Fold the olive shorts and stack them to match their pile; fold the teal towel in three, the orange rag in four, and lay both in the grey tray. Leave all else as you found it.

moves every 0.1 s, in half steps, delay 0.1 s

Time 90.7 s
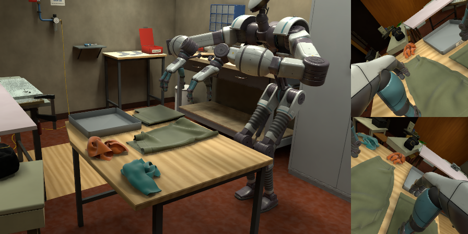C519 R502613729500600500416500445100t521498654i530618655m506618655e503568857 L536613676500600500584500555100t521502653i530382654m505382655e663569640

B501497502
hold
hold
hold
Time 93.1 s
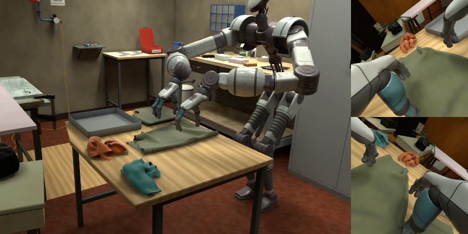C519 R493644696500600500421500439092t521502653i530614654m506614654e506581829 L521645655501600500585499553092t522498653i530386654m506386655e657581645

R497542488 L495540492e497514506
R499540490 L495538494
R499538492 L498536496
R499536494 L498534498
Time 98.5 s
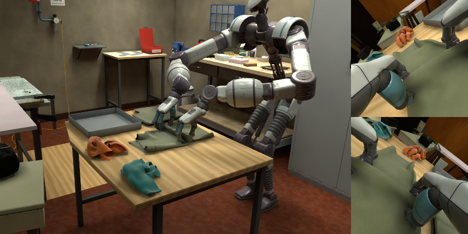C519 R492662693500600500421500439028t523540650i530586653m506591653e510590824 L520661653499600500585501553027t523459650i530414653m506409653e656587648

Rt499480502i500512501m500508501 Lt498522502i500487501
Rt499484501i500510501m500506501 Lt499518501i500490501m500495501
Rt499489500 Lt500513500i500493500m500497501
Ri500504501 Lt500510500m500497501
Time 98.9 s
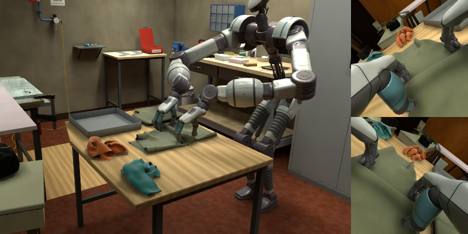C519 R493661693500600500421500439061t521518653i530599654m506599654e510590824 L520660653499600500585500553059t521481653i530401654m506401654e656587648

Rt500501500i500500501m500499500 Lt500500501i500500501m500501500
Rt500507500i500498500 Lt500493500i500502500m500501500
Rt501518499i500490499m500495499 Lt501482499i500509499m500505499
Rt502528496i500483497m500492498 Lt502471496i500516498m500508499
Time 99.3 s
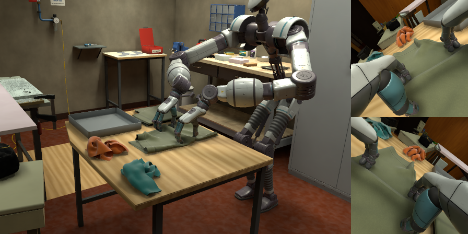C519 R493661693500600500421499439065t521515653i530600655m506600654e510590824 L520660653500600500585500553066t521487653i530399655m506401654e656587648

Rt502532493i500479496m500489498 Lt503467493i500520497m500511498
Rt502522495i500484497m500489499 Lt502475494i500517497m500511498
Rt500507499i500493499 Lt500490498i500509498m500509499
Rt499495503i500500501m500496501 Lt499503503i500502501m500505501
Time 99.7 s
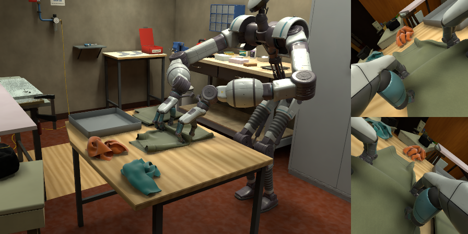C519 R492662693500600500421500439016t523547648i530580652m506588652e510590824 L520661653500600500585500553017t524453648i530419652m506412652e656588648

Rt499493503m500498501 Lt499507503i500499501m500502501
Rt499490503i500504502m500500501 Lt499510503i500497501m500499501
Rt499486503i500509502m500504501 Lt499515503i500492502m500495501
Rt499483503i500511502m500507501 Lt499518503i500489502m500493501
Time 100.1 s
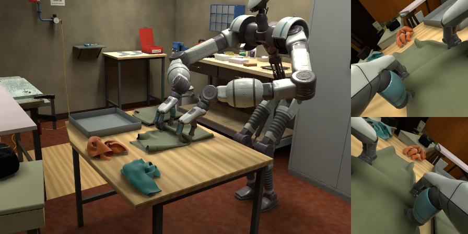C519 R493661693500600500421500439020t522542651i530580653m506585653e510590824 L520661653499600500585501553019t523457650i530420653m506415653e656587648

Rt499485502i500510501m500507501 Lt499516502i500489501m500493501
Rt499489501i500508501m500505501 Lt499513501i500491501m500495501
Rt500492500i500506500 Lt499510501
Rt500494500m500502500 Lt500508501i500496501
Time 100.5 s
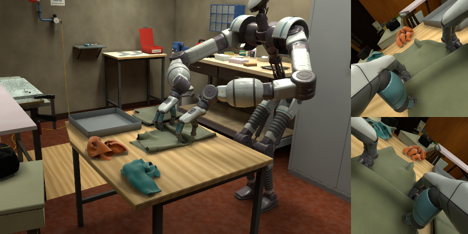C519 R493661693500600500421500439045t521526653i530591655m506592654e510590824 L520660653499600500585500553044t521473653i530409654m506408654e656587648

hold
hold
Rt500503500i500499500m500499500
Rt500510499i500495500m500497500 Lt500503500i500499500
Rt501515498i500492499m500495499
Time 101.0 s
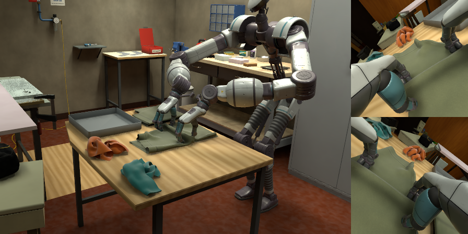C519 R493661693500600500421500439051t521522653i530594654m506593654e510590824 L520660653500600500585500553050t521478653i530407655m506407655e656587648

Rt501515498i500492499m500495499 Lt500502500
Rt500508499 Lt500500499i500501500
Rt500501500i500498500m500498500 Lt500494499i500504499m500502499
Rt500498501m500498501 Lt501489499i500508499m500504499
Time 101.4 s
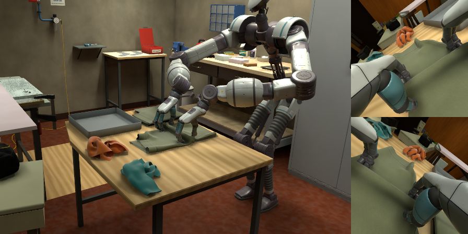C519 R493661693500600500421500439030t522537652i530586654m506588653e510590824 L520660653500600500585500553050t521478653i530407655m506407654e656587648

Rt500497501i500500501 Lt501486498i500509498m500504499
Lt501489499i500507499m500503500
Rm500498500 Lt500495500i500503500m500503500
Lt500501501i500500501
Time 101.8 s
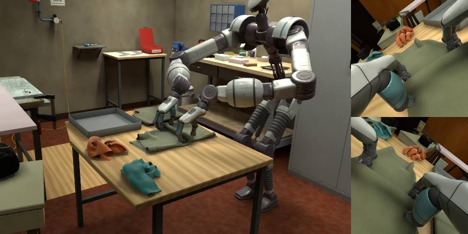C519 R492661693500600500421500439031t522535652i530585654m506587654e510590824 L520661653500600500585500553033t522466651i530416653m506411653e656587648

Rm500498500
hold
R500506500t499496501i500501500m500501500 Lt499503501i500498501m500500501
R500508500 Lt499504501m500501501
Rt499495500 Lt499504501i500497501m500501501
Rt500498500i500499500m500499500 Lt500501501i500500501
Rt500501500 Li500501500m500501500
Rt500506499i500497499m500498499 Lt500493499i500506499m500503499
Rt501512498i500494499m500497499 Lt501488497i500509497m500506498
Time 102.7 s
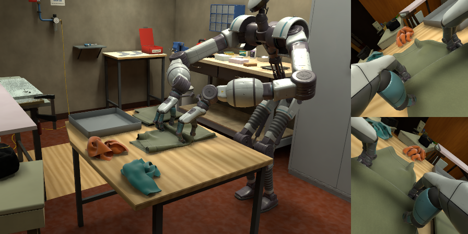C519 R492661693500600500421499439033t522532653i530585654m506586654e510590824 L520660653499600500585501553033t522468653i530416655m506413655e656587648

Rt501518495i500489497m500494498 Lt501485496i500510497m500506498
Rt502525492i500484496m500492498 Lt501484496i500510498m500506499
Rt502522493i500485496m500492498 Lt501484495i500510497m500506499
Rm500493499 Lt502483494i499512496m500507498
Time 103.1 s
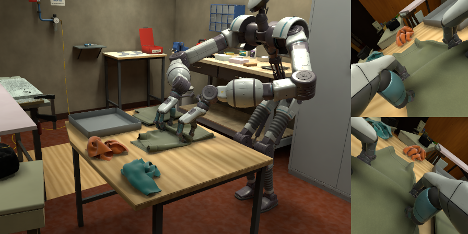C519 R493662693500600500421500439008t523549649i530575652m506580652e510590824 L520661653500600500585500553012t523454650i530425652m506419653e656587648

Rt502514495i499488496m500494499 Lt502483493i499514495m500507498
Ri499487496m501493499 Lt502483494m500506499
Rt502516494i499486495m501493498 Lt502483494i500515496m500506499
Rt502517493i500485495m500493498 Lt502482493i500515495m500506498
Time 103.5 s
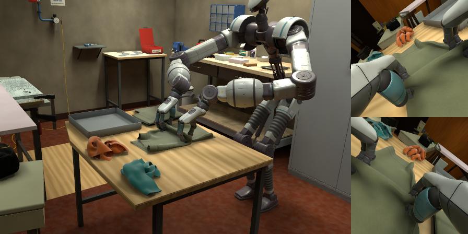C519 R493662693500600500421499439002t523552649i530574653m506576653e510590824 L520661653499600500585501553004t523450649i529427652m506425652e656587648

Ri500484495m500493498 Lt502481493i500516495m500507498
Rt502518493m500492498 Lt502480492i500517494
Lm501507498
Rt502520492i499483494m500492497 Lt502478491i500518493m501507497
Rm501491497
Ri499482493 Lm500507497
Rt502521491
Rm500491496
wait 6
R498500500 L500500498
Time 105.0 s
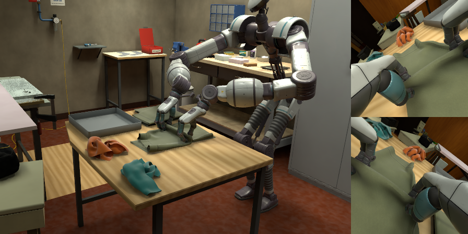C519 R493661693500600500421499439001t523552650i529574654m506574654e510590824 L520660653499600500585501553003t524450650i531428653m506427653e656587648

R498494500 L500494498
R498486500 L500486498
R498478500i500481493 L500480498m500507498e497484494
R498474500 L500474500
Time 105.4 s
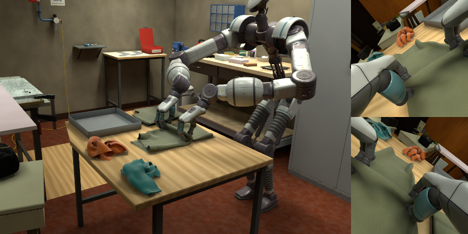C519 R492659693500600500421500439001t523552650i529574654m506573654e510590825 L520658653500600500585500553002t524450650i531428653m506427653e656587648

R498472498 L498472500
R498472498t502522491 L498472500t501477491i498518493m501507497
R500470498e492480501 L498472498
R500470500 L500472498i498519493
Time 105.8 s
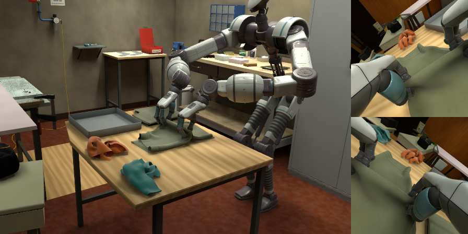C519 R492653693500600500421500439001t523552650i530573654m506573654e509587825 L520653653500600500585500553002t523450651i530428654m506428653e656584647

R500468500m500491496 L500468498t502477490m500508497
R498470500 L498468500
R498470500t502522490i499480492 L498470500t502476490
R498472500 L498472498i500520493
